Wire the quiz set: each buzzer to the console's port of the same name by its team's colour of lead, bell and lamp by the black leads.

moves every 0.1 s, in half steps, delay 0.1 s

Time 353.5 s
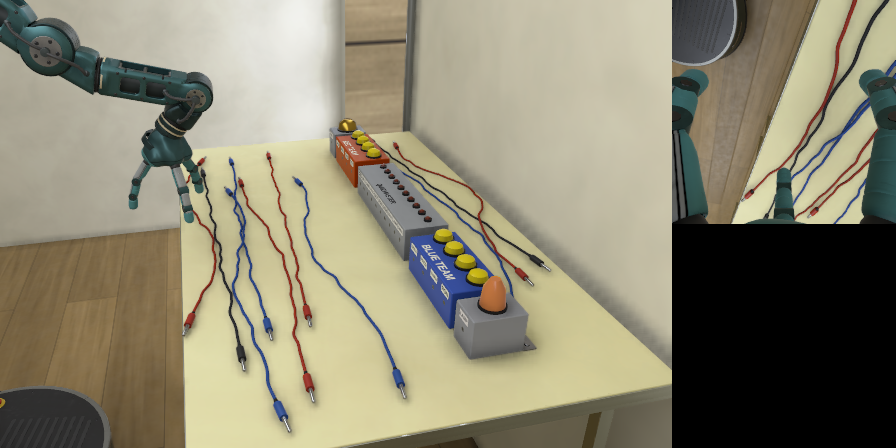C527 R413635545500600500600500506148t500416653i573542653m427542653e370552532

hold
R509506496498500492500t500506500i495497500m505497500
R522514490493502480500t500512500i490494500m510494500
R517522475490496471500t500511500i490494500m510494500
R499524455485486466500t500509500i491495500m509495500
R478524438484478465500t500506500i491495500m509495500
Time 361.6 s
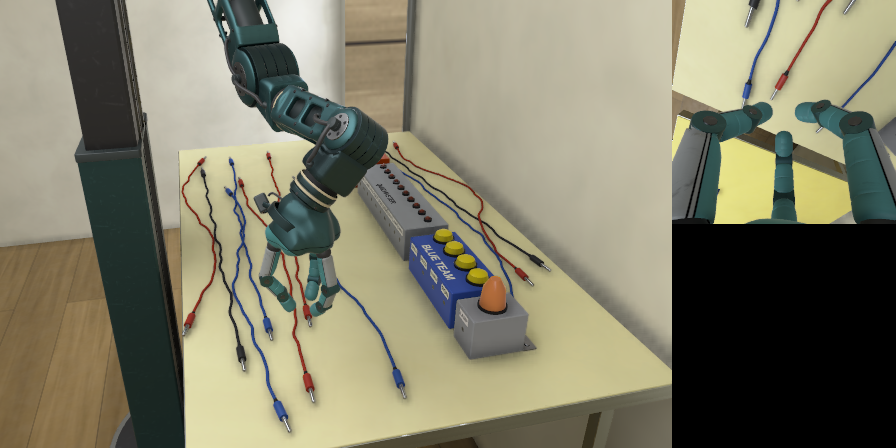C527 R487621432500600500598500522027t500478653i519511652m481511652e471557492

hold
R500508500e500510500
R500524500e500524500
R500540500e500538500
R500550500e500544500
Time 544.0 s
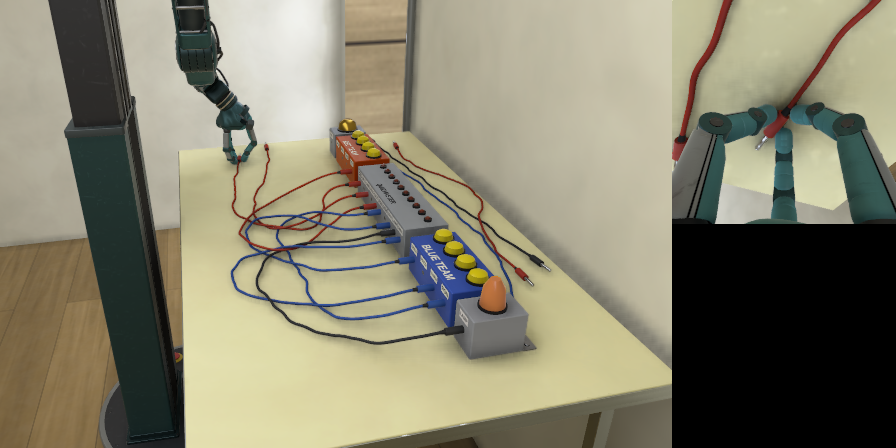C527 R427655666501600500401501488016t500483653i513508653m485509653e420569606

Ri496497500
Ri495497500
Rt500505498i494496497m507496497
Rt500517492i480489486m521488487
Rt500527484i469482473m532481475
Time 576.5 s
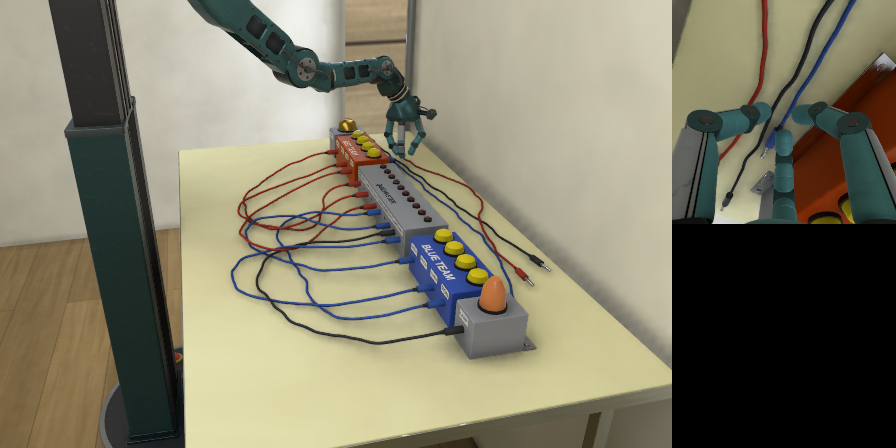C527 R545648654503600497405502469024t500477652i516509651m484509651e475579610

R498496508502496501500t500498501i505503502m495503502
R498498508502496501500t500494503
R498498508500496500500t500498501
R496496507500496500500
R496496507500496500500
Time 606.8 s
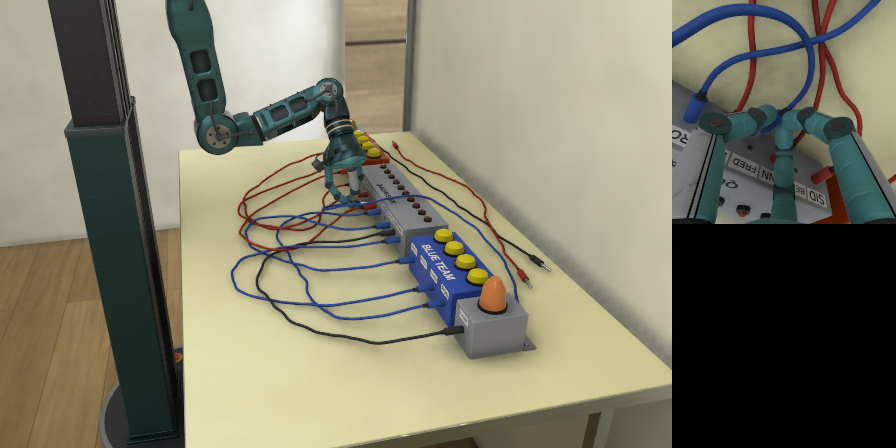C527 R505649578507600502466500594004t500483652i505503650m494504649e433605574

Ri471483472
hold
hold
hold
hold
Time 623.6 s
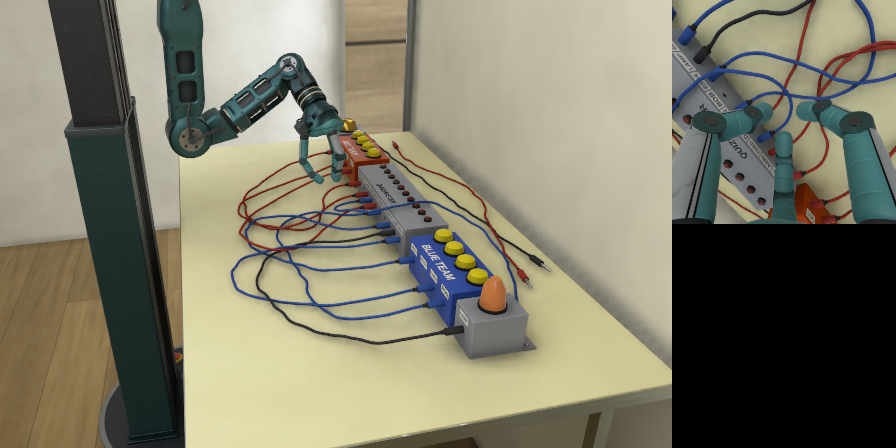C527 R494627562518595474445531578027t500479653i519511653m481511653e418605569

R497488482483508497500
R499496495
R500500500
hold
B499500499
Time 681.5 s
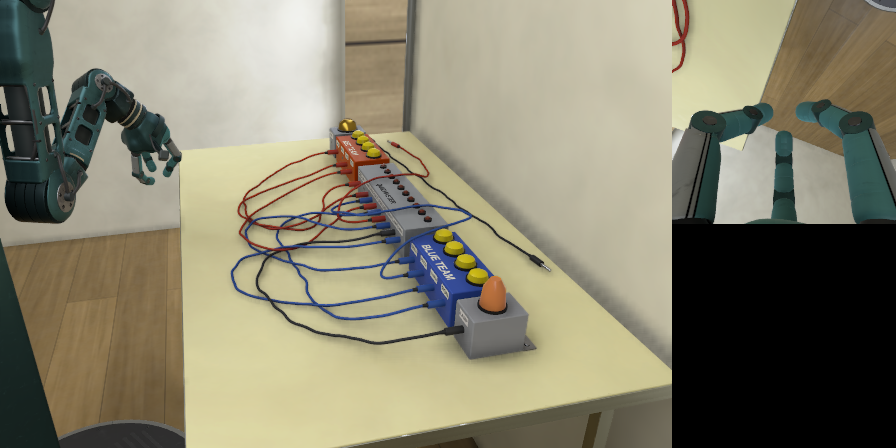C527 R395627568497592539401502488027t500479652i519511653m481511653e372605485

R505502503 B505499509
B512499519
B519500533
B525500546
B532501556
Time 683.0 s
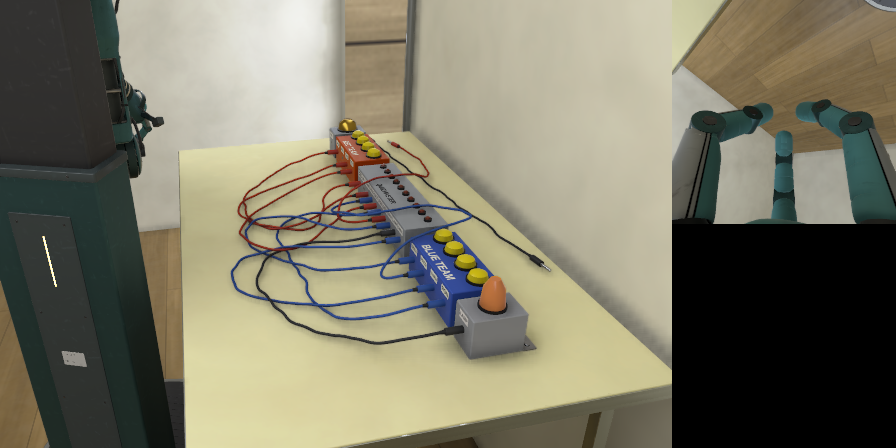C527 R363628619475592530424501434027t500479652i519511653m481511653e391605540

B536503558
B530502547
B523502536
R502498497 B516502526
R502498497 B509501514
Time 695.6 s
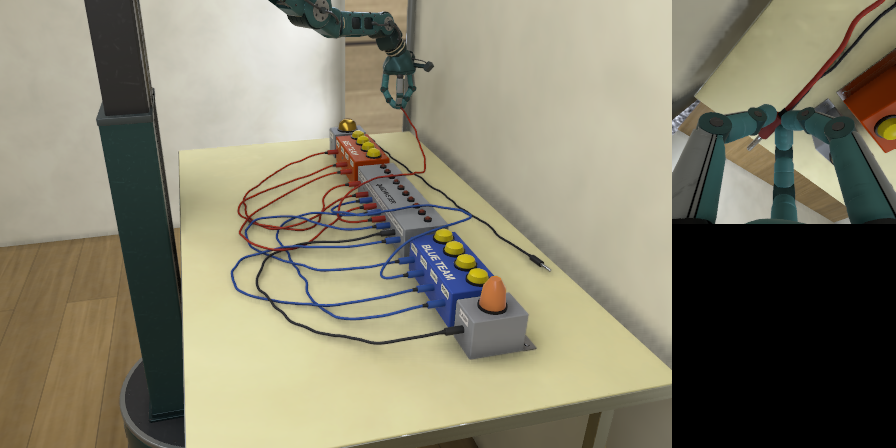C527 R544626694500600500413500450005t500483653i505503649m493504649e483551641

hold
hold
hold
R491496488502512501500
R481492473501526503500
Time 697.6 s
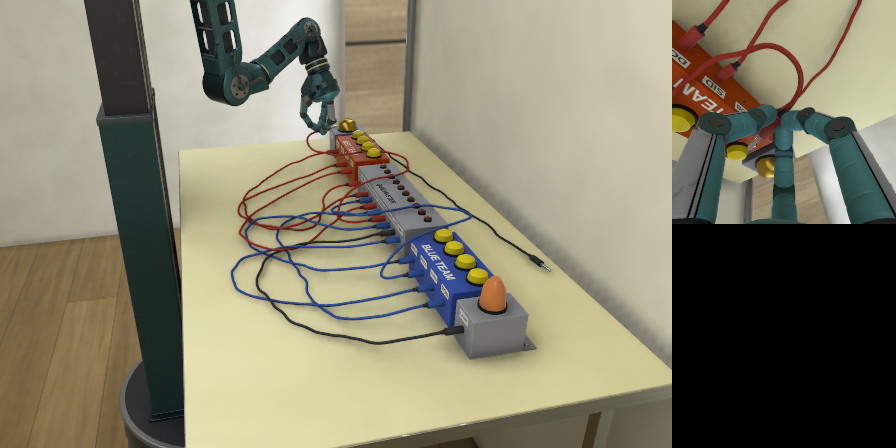C527 R485631644494597524444477580004t500483652i505503649m493504649e435586596

R493584508504534509500t500526485i478487481m523487481
R505566512503522507500t500529483i475485478m526485478
R509548512501514503500t500531480i472484474m528484474
R507524509501506503500
R503508502
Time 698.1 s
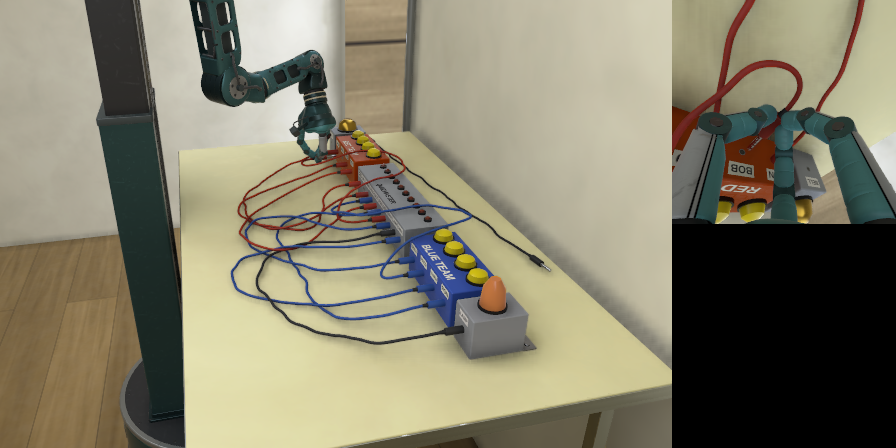C527 R485647646494596527462473589004t500483652i505503649m493504649e436586598

R499500497500500500500t500526485i477487481m523487481
R498500499t500523488i481489485m520489485
hold
R502500501
R511500502499500502500
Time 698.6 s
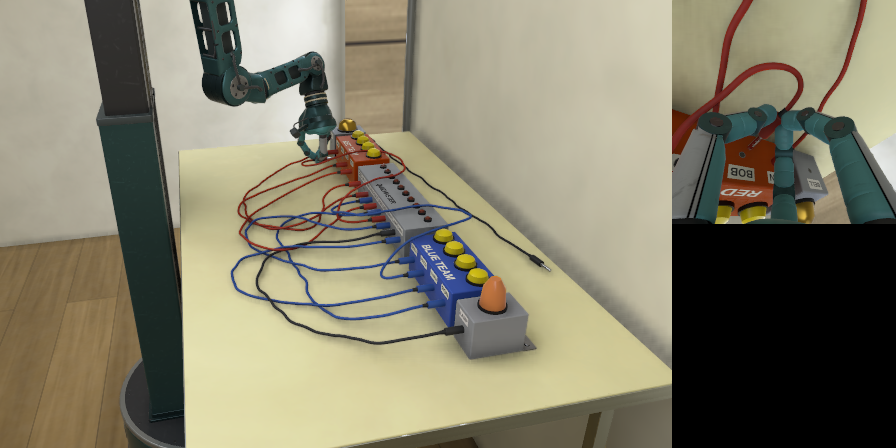C527 R485647646494596527462473589004t500483653i505503649m493504649e436586598

R517502503500500504500
R519500504
R517500503
R515500502
R514500504
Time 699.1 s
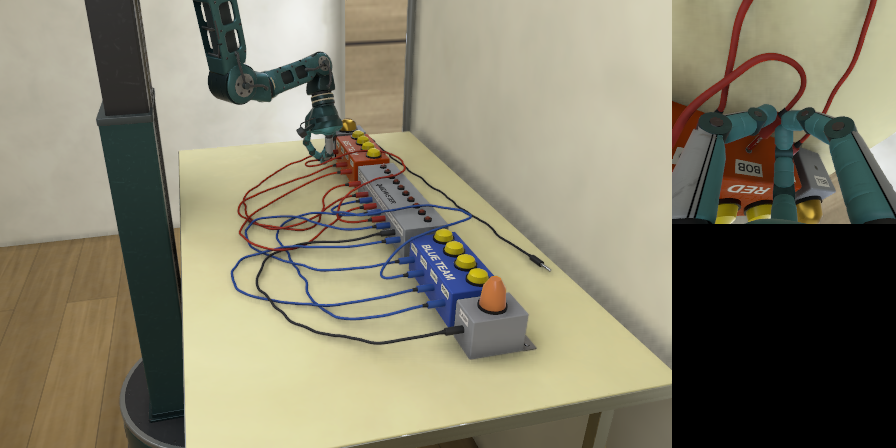C527 R488648647492596527463472589004t500483653i505503649m493504649e439585600

R510498503
Rt500526485i478487481m523487481
Rt500524487i481489485m520489485
hold
R500500500499500497500
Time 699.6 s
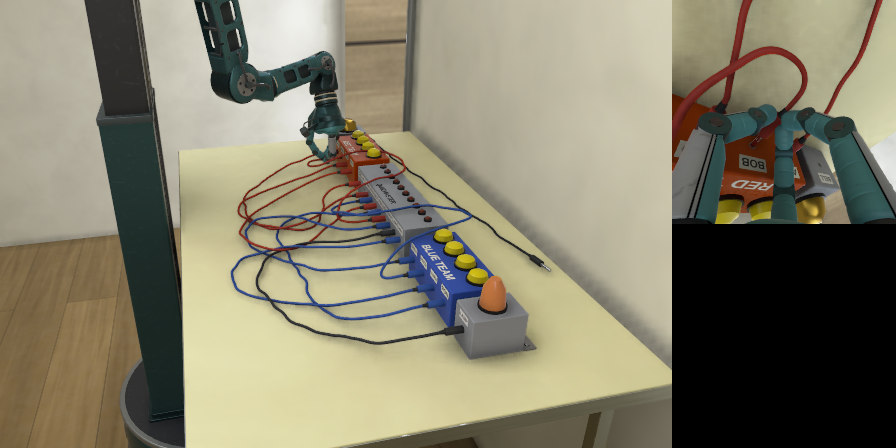C527 R490647647492596527463472589004t500483653i505503649m493504650e441585601

R504500500503504488500
R509500501505508475500
R511500502507510469500
R513498505508508467500t500526485i478487481m523487481
R521496508507508472500t500529483i475485478m526485477
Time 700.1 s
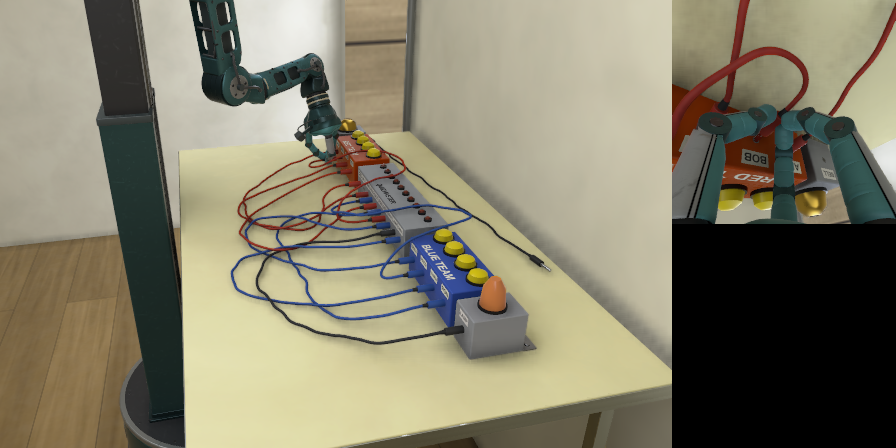C527 R492648648512595530462476590004t500483653i505503649m493504650e435586596

R524494510507508476500t500532480i472484474m529483473
R526494511506506482500
R531490514505504484500
R537488515
R544488517
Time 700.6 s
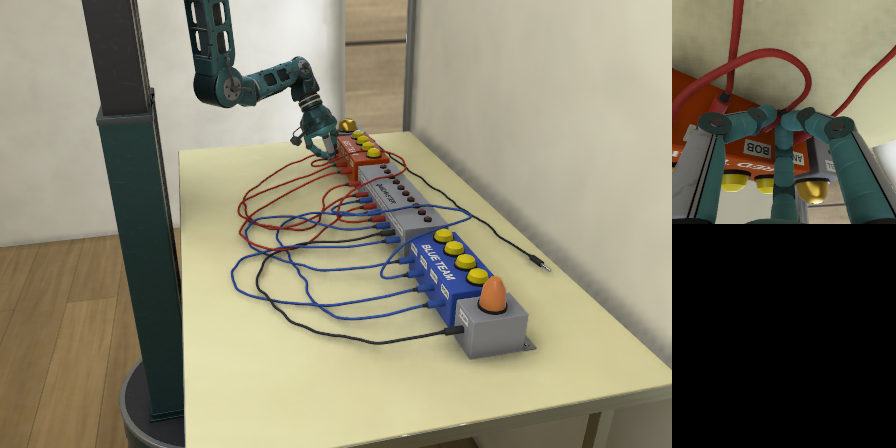C527 R494647649524592532463479590004t500483653i505503649m494504650e433586595

R541490517504502498500
R533492515502500501500
R530494513503500499500
R529496510
R522498506503502495500
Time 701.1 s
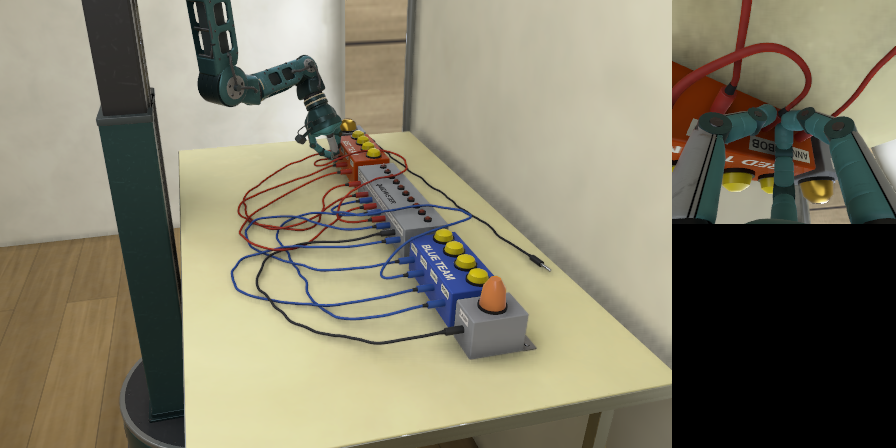C527 R495647649520593531463478590004t500483653i505503649m494504650e435586597

R516500505
R508502502
R503502499
R503502499501500498500
hold
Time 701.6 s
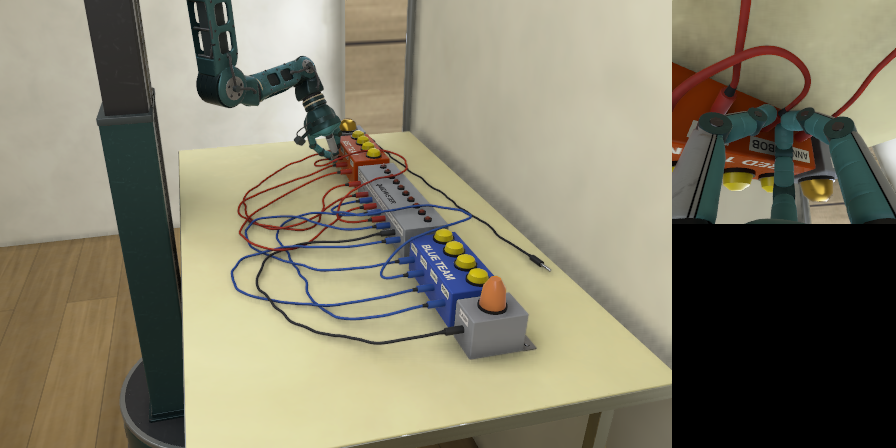C527 R495647649522592532463477590004t500483653i505503649m493504650e434586595

hold
R502500501t500517492i485491489m516491489
R500500500t500499500i499500500m501500500
R497500501i501501500m499500500
R496500500t500499500i502501500m498501500
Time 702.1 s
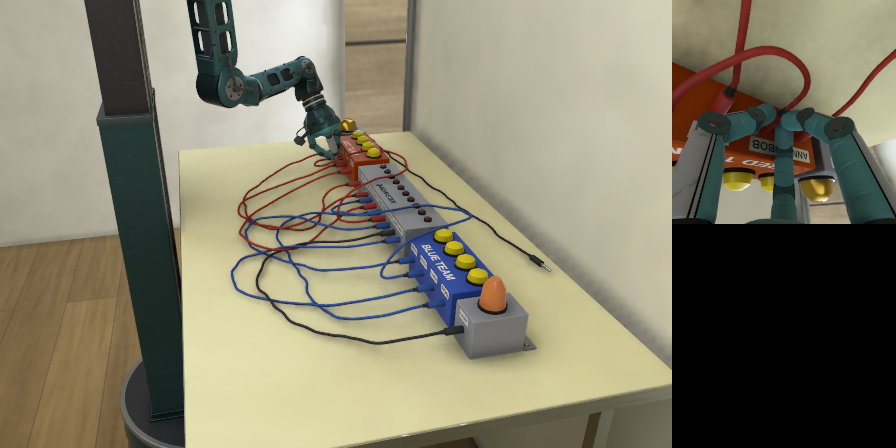C527 R495647649522592532463477590007t500480653i506503650m492504650e434586595

R491496499t500499500i502501500m498501500
R488488497500498500500t500498499i502501500m498501499
R487468499497486501500t500496499i508505501m493504501
R489448503495472501500i509505502m492505501
R503430523490458501500t500499500i509505502m493504502
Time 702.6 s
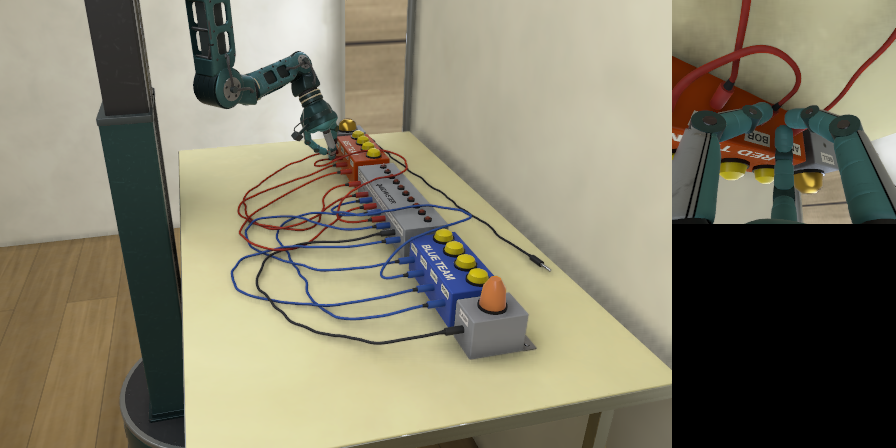C527 R492641649519593533454479586019t500477652i512507650m486508651e432586593

R521420543487448502500t500502500i506503502m495503502
R541416568486440501500
R555422584483436501500i502501501
R564432596482436499500
R568440601482436499500
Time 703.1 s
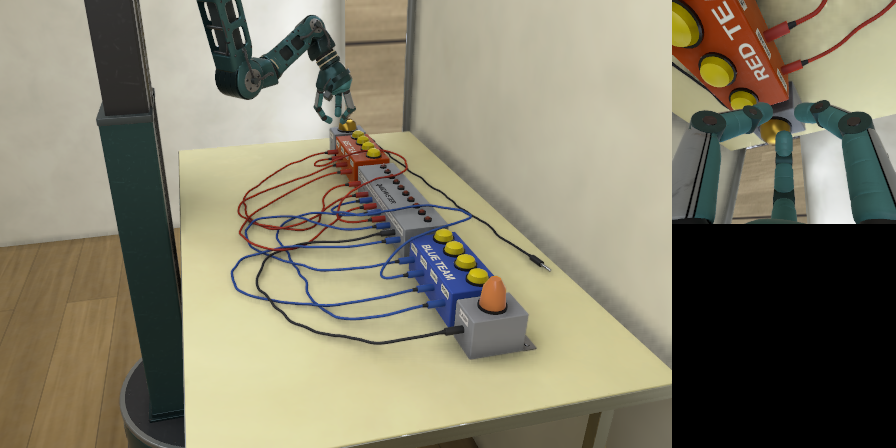C527 R501622664504596527420487558026t500478652i518510652m482511653e443584606

R567452603483434497500
R567462603484434495500
R563476602485436494500
R557486599485436491500
R550498588487440490500
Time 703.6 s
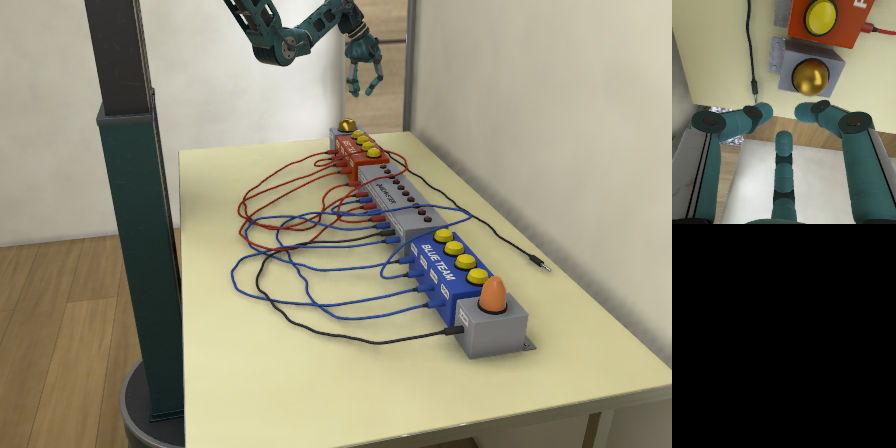C527 R518612690496599510400495505026t500479652i518511652m482511653e462571632

R541506576489446491500
R530512555492454493500
R518514536494464494500
R507512516498480496500
R501504505
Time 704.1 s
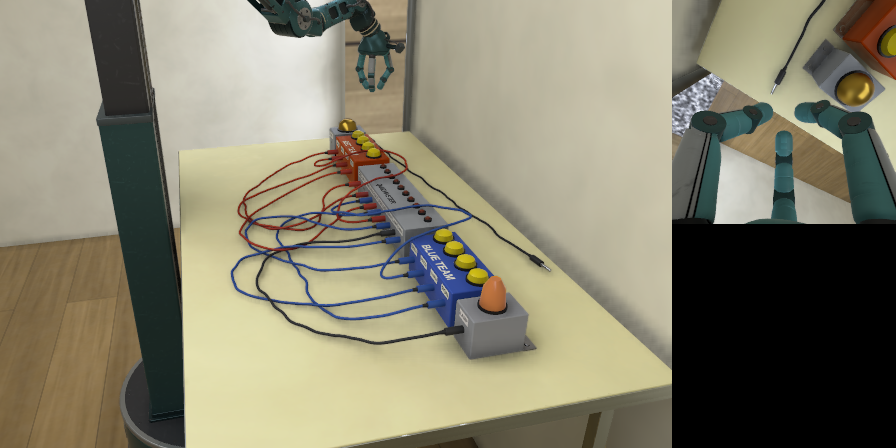C527 R527614705500600500407500463026t500479652i518511652m482511653e471556646

hold
hold
R501506498
R501514498e500514500
R500528500e500530500
R498542499e500542500
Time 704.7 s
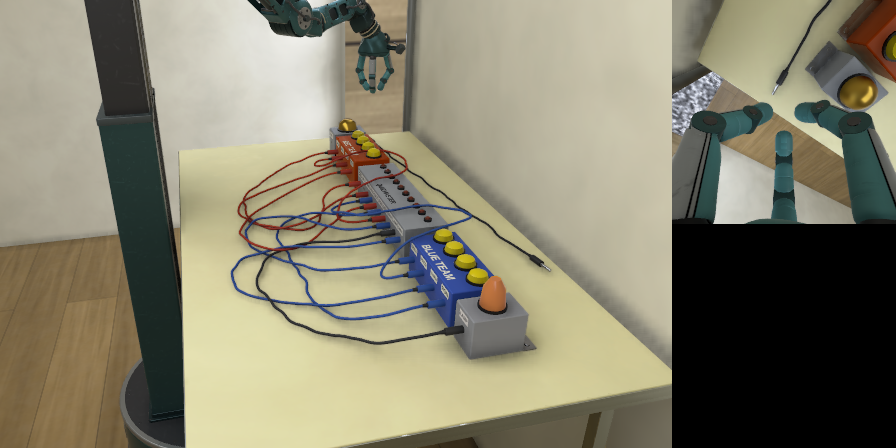C527 R527615705500600500407500463026t500479652i518511652m482511653e471557646

R500554500e500542500
R500554500e500542500
R500546500e500542500
R500538500e500542500
R500538500e500542500
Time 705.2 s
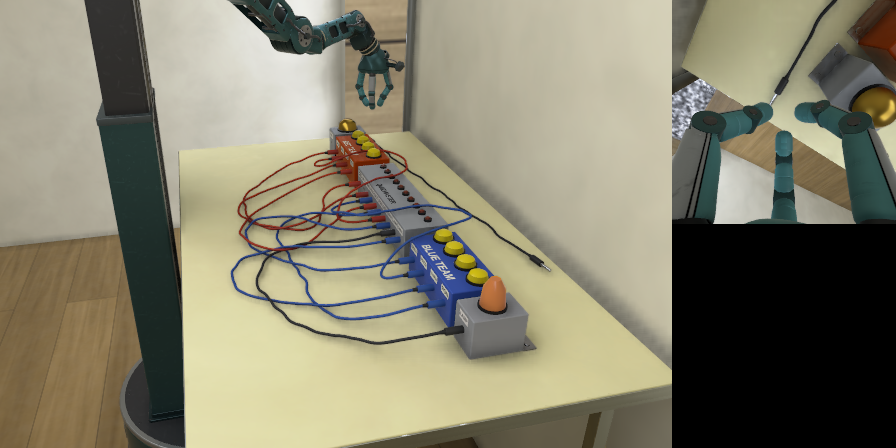C527 R527628705500600500407500463026t500479652i518511652m482511653e471568646

R500542500e500542500
R500542500e500542500
R500540500e500542500
R500540500e500542500
R500536500e500542500
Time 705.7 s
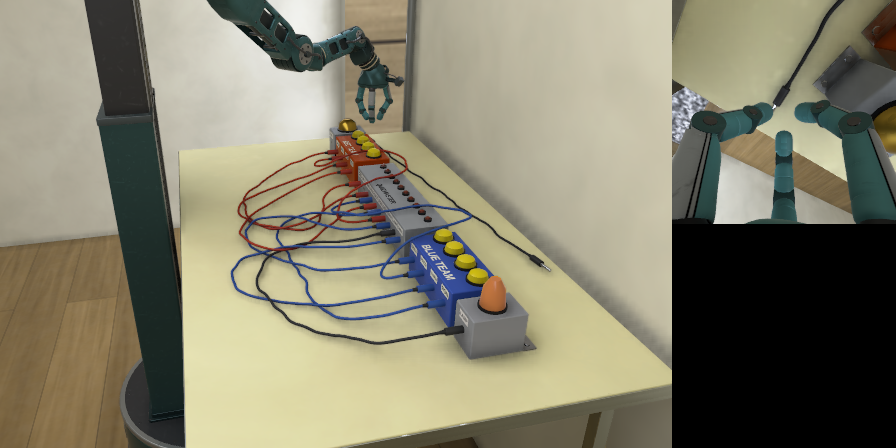C527 R527640705500600500407500463026t500479652i518511652m482511653e471581646

R500526500e500540500
hold
hold
hold
hold
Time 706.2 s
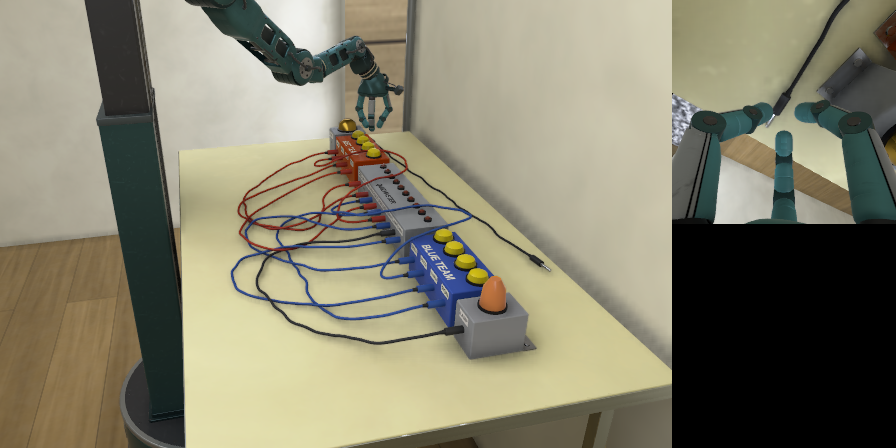C527 R527644705500600500407500463026t500479652i518511652m482511653e471586646

hold
R497526493
R493550491
R495554492
R498538499
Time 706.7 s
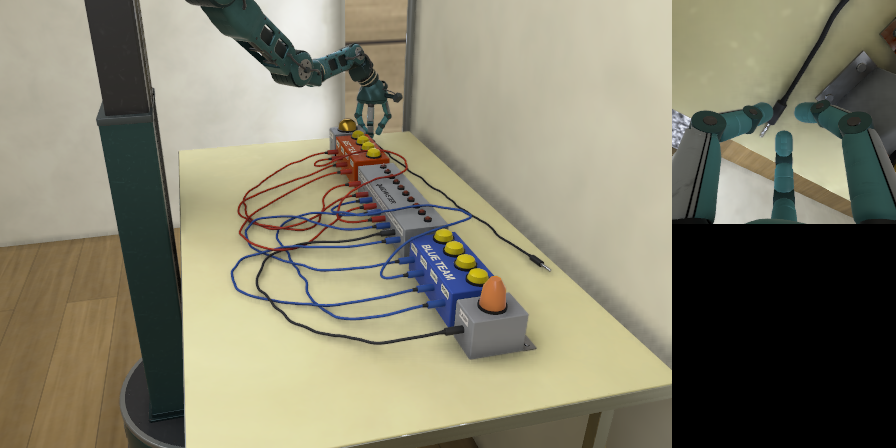C527 R526652704500600500407500463026t500479652i518511652m482511653e470587645

R500524500
R500516500
R500508500
hold
hold
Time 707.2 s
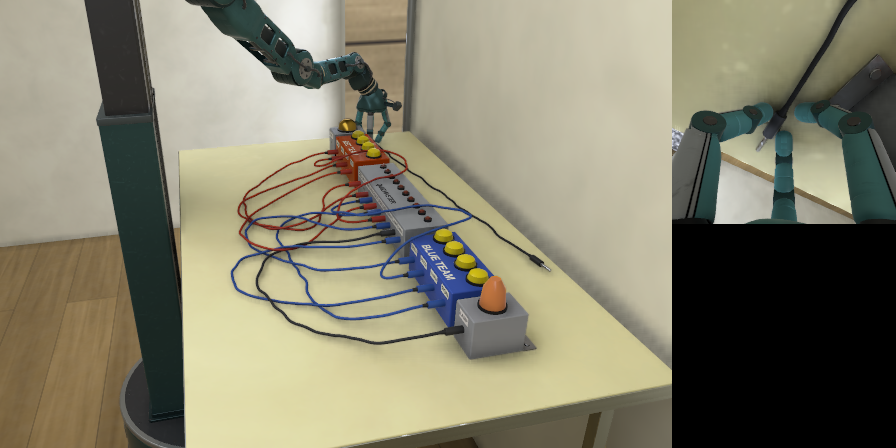C527 R526656704500600500407500463026t500479652i518511652m482511653e471587645

Rt500505500i496498500m505497500
hold
Rt500505500i496498500
Rt500501500i496497500
Rt500499500i496498500m501500499
Ri496497500
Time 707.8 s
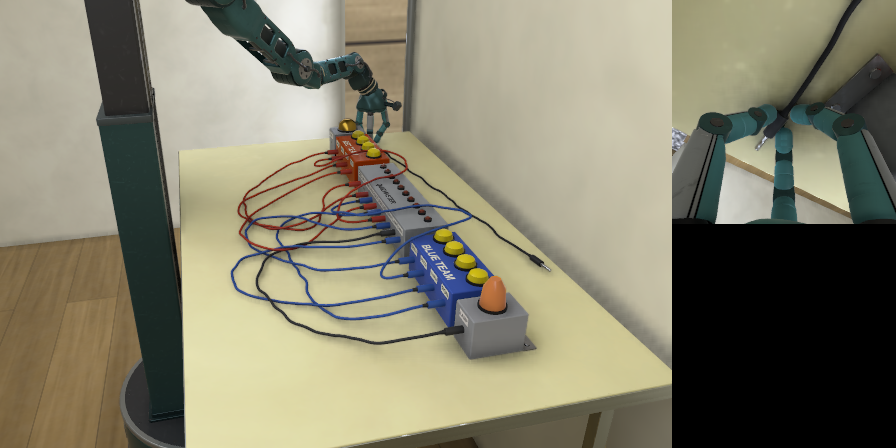C527 R526655704500600500407500463017t500483653i514508653m485509653e471587645

Ri495497500
Ri495497500
Rt500502499i499499499
Rt500513494i486492491m514492492
Rt500524487i474485479m527485481
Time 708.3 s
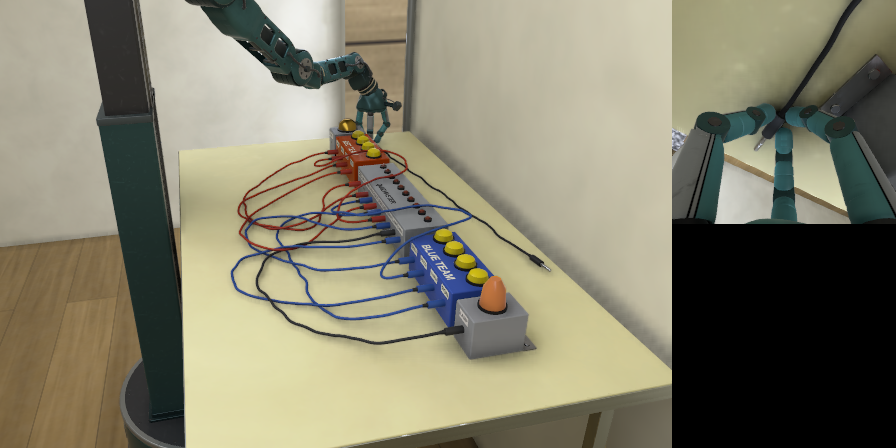C527 R526656704500600500407500463012t500483652i509505652m487508651e471587645

Rt500526485i470483475m529483478
Rt500521489i477487482m520488486
Rt500522488
hold
hold
R500496500
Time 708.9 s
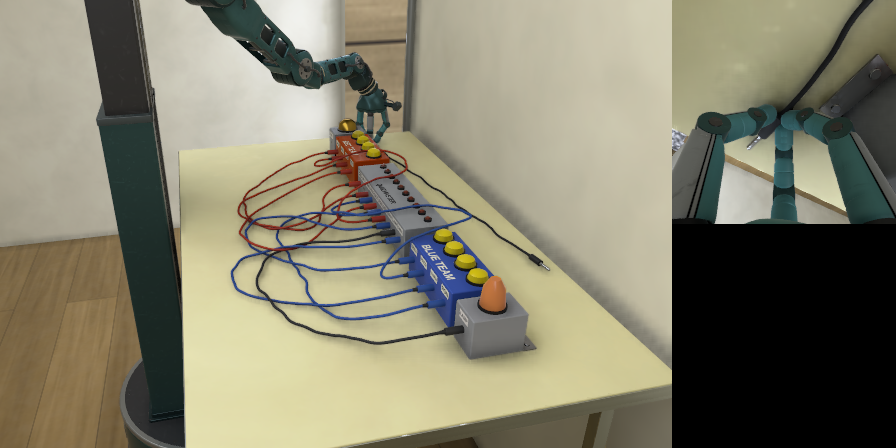C527 R526656704500600500407500463004t500483652i505503650m493504649e471587645

R500488500e501486503
R500474500e501470503
R500458500e502458501
R501450498e500456500
R501444498e498456499
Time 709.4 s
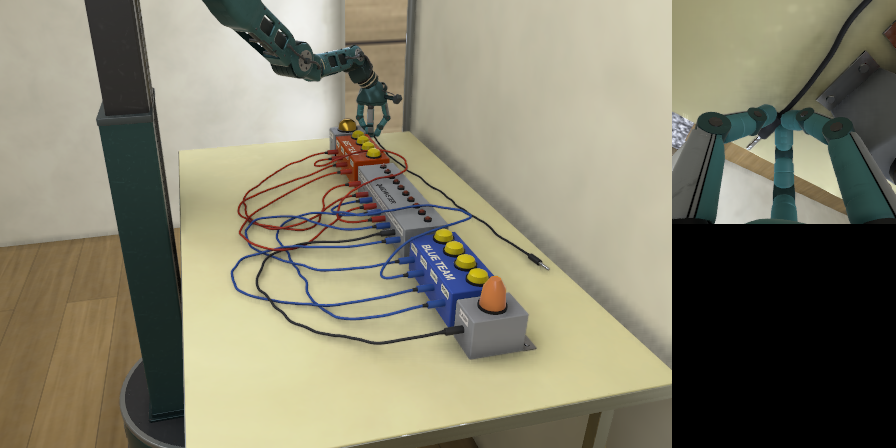C527 R526648704500600500407500463004t500483652i505503650m493504649e471579645

R500446500e498456499
R498452499e499456502
R500454500e499454502
R500456500e501454503
R500456500e501454503
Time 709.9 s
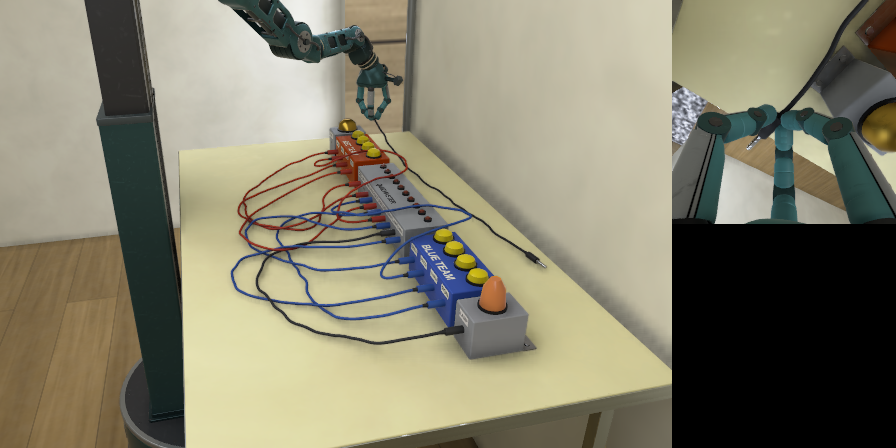C527 R526636704500600500407500463004t500483652i505503650m493504649e470570645

R500456500e499454502
R500454500e500454500
R500456500e500454500
R500460500e501454503
R500468500e501454503
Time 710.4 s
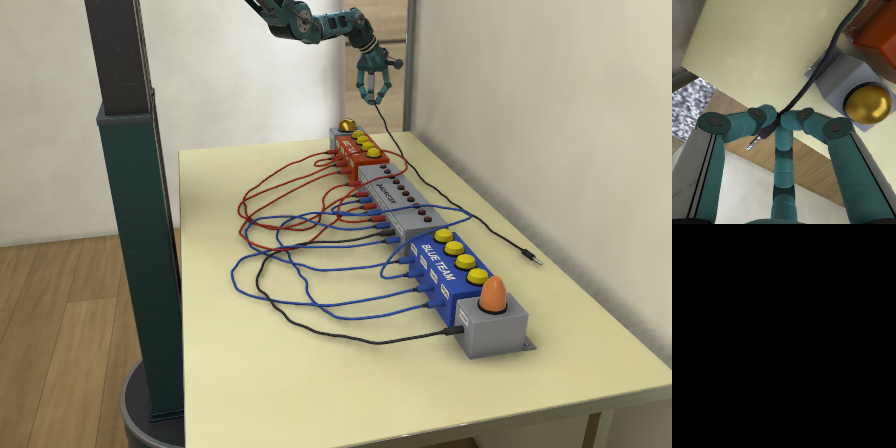C527 R526624704500600500407500463004t500483652i505503650m493504649e470558645

R500480500e501468503
Re499488502
hold
R500500500
hold
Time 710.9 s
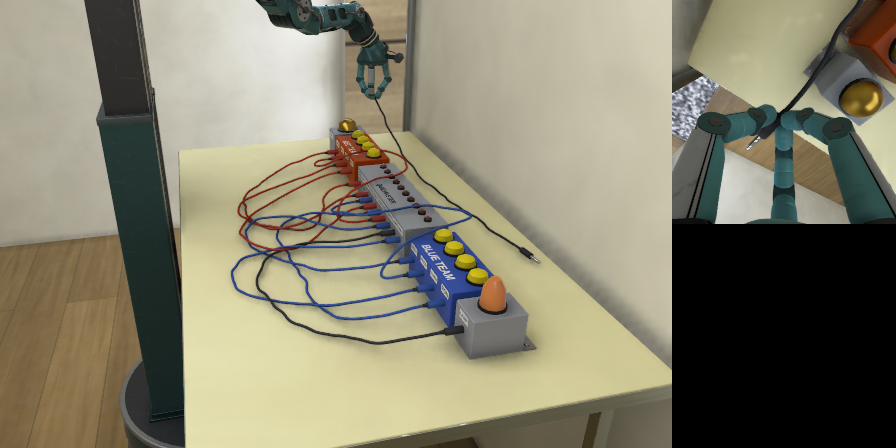C527 R526621704500600500407500463004t500483652i505503650m493504649e471552645

hold
R490488494501512503500
R476478486500524507500
R457472474501534510500
R441474463505542512500t500524487i477487481m520488484
R420476450506550513500t500526485i475485478m523486481
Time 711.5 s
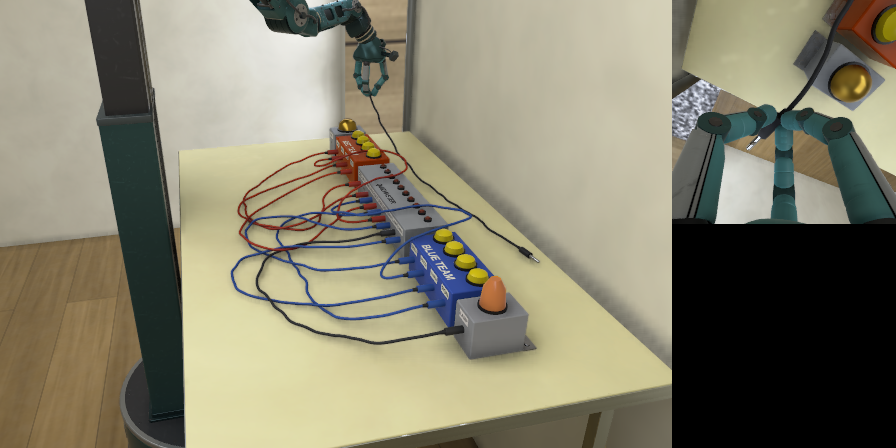C527 R519617701495600502402496481004t500483652i505503650m493504649e466558641

R403482440507556516500t500529482i472484474m526485477
R394490435507560516500t500530481i471483472m528484476
R393502434506560513500
R398516437506560513500
R402530442507562511500
